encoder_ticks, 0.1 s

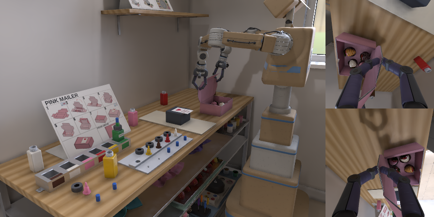R joints 97 24 -103 86 -65 4 -4, 480 -154 186, 17 20 -96, -92 39 -8, 0, tips 0 -7 145, 0 7 146. L joints 98 21 -106 80 -62 8 -9, 491 147 186, 15 -22 -96, 94 34 7, 0, tips 0 8 145, 0 -6 146. Torso joints 573. Base. Camera -154 1665 578, 50 -81 -31, -85 -52 -1
3155,2316,873,3022,1311,2088,1998,0,0,-7,145,0,7,146,3168,2286,841,2963,1338,2136,1947,0,0,8,145,0,-6,146,573,0,0,2048

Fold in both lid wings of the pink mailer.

3146,2333,879,3067,1319,2052,2066,0,0,10,135,0,-19,131,3158,2305,854,3014,1341,2091,2009,0,0,-8,136,0,20,130,577,0,0,2048
